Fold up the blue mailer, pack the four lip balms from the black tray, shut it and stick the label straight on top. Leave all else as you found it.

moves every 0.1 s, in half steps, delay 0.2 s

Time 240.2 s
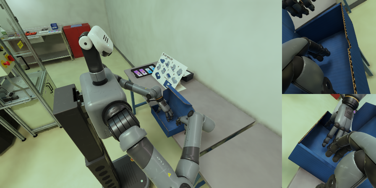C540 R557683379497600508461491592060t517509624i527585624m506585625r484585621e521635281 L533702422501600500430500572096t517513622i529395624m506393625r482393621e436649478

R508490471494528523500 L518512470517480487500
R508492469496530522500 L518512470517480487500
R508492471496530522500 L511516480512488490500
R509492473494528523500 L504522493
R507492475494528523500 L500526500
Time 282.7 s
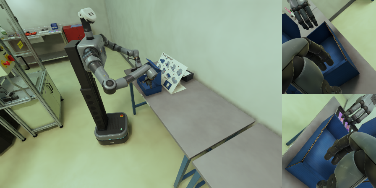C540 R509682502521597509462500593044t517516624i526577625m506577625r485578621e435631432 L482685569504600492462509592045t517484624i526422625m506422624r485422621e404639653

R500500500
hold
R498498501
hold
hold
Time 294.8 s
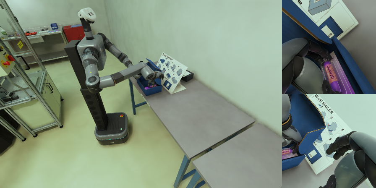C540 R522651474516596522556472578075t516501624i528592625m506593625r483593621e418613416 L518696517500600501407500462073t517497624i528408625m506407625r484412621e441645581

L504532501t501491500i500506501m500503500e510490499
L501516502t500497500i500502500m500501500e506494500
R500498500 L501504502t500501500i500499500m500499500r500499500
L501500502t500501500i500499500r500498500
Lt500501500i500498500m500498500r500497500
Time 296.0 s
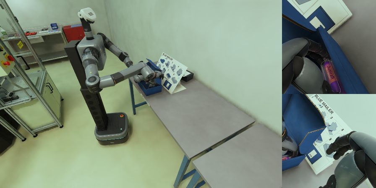C540 R522651474516596522556472578075t516501624i528592625m506593625r483593621e418613416 L519706516500600500407500462078t517500624i528406625m506405625r484410621e444642580

L490436503t500502500i500498500m500499500r500498500
L481416507
L472410518i500498500m500498500r500496500e513492546
L457428533500510500500t500503500i500498500m500498500r499493500
R501500502 L443452547501520502500t500503500
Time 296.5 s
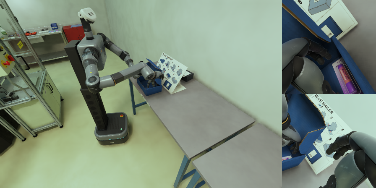C540 R522651474516596522556472578075t516501624i528592625m506593625r483593621e418613416 L516692517500600499407500462081t517501624i528404625m506404625r483408621e445642585

L430478561501526502500t500503500
L422494570502530501500t500502500m500499500
L418500571501532502500
L418500571501532502500e451498612
R498500499 L423500572501534502500
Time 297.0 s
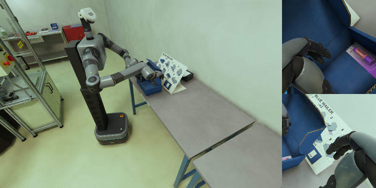C540 R522651474516596522556472578075t516501624i528592625m506593625r483593621e418614416 L499683533501600500401501483087t517505624i528402625m506402625r483401621e441645610

L428500577501536502500
L441498583501536502500
L450496589501536502500e427440608
L455496590501536502500e423422603
L461496590501538502500
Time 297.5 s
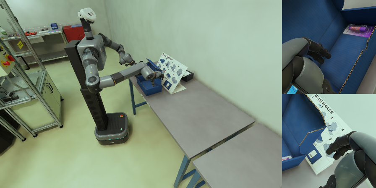C540 R522651474516596522556472578075t516501624i528592625m506593625r483593621e418614416 L480682554501600500401501516087t517505624i528402625m506401625r483401621e425641641

L482500590499538502500
L508500593499538502500
L525500595501538502500
L533502595500536500500
R502500499 L534502592498534501500
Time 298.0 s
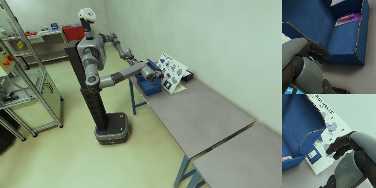C540 R522651474516596522556472578075t516501624i528592625m506593625r483593621e418614416 L476682579500600500414500551087t517505624i528402625m506401625r483401621e405615663

L534500592498534501500
L533500588500534500500
L529500581500532500500
R501500502 L528502584501532502500
L530502589501534502500
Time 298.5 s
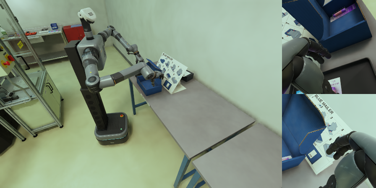C540 R522651474516596522556472578075t516501624i528592625m506593625r483593621e418614416 L485682604500600500435500576087t517505624i528402625m506401625r483401621e402595665

L523500566500528500500
L510500528500516500500
hold
R499500496 L499498498
R499500496
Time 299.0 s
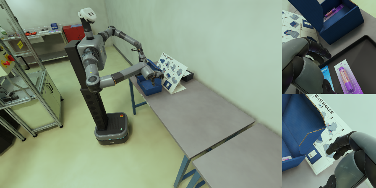C540 R522651474516596522556473578075t516501624i528592625m506593625r483593621e418614416 L491682620500600500454500589087t517505624i528402625m506401625r483401621e406595665

L504520493
L511554480500504500500
L516574475498506501500e542546486
L516572477500506500500
L512556482
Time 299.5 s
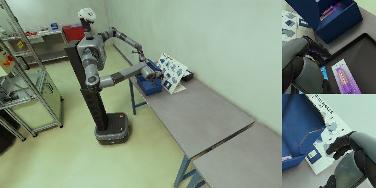C540 R522650474516596522556472578075t516501624i528592625m506593625r483593621e418614416 L493690617500600500456500590087t517505624i528402625m506401625r483401621e409599664

L503542489
R498498501 L499534496
L498534501
L500526500
hold
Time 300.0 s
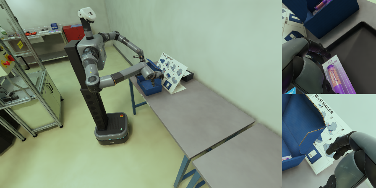C540 R522651474516596522556472578075t516501624i528592625m506593625r483593621e418613416 L495704614500600500458500591087t517505624i528402625m506401625r483401621e415608661

hold
L499498498
Lt500496500i499505500m500504500r500505500
L500500500
R500500500 Li500505500m500504500r500505500
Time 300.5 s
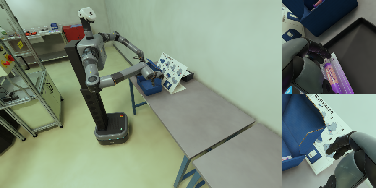C540 R522651474516596522556472578075t516501624i528592625m506593625r483593621e418613416 L495706613500600500457500591087t517505624i528402625m506401625r483402621e416611660

Lt500497500i500505500m500505500r500505500
Lt500497500i500505500r500505500
Lt500501500i500501500m500505500r500505500
Lm500505500r500505500
Lt500498500i500502500m500500499
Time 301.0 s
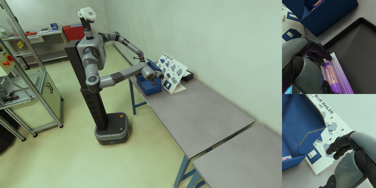C540 R522651474516596522556472578075t516501624i528592625m506593625r483593621e418613416 L495706614500600500457500591076t517501624i528409625m506408625r484410621e416611660

Lt500490501i500505501
Lt501485501i499508500m500501500
Lt501486501m500504500
Li499509500r500501500
Lm500505500
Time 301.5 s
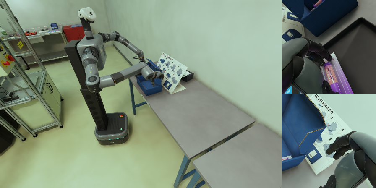C540 R522651474516596522556472578075t516501624i528592625m506593625r483593621e418613416 L495706614500600500457500591074t516499624i528410625m506408624r484414621e416611660

hold
hold
L500474500
L500446500
L500420500
L499406496e481444514
